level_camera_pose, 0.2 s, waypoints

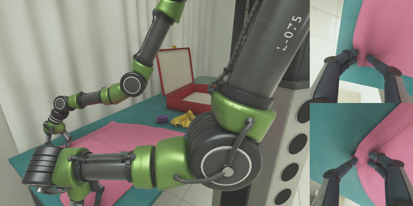R -488 454 686, 0 100 0, 96 0 27, 24, tips 0 -17 146, 12 25 147, -12 22 147. L -208 454 347, 0 100 0, 39 0 92, 20, tips 0 21 146, 12 -15 147, -12 -17 147. Base. Camera 473, -1 33 94, 100 4 0
R378613421500600500596500527024t500500500i500500500m500500500 L448614337500600500539500592020t500500500i500500500m500500500 B500500500

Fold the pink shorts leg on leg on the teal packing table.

R378614421500600500596500527016t500506500i500501501m500493499 L448614337500600500539500592010t500495500i500505500m500505500
